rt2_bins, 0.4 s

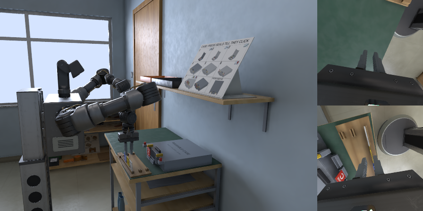R 375 -110 884, 0 0 -100, -100 -2 0, 20. L 463 281 951, 0 0 -100, -100 -2 0, 18. Base. Camera 70 -1346 1381, 36 92 -17, 93 -37 1

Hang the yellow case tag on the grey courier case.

0 127 127 114 128 128 128 210 128 128 128 128 128 128 213 128 128 128
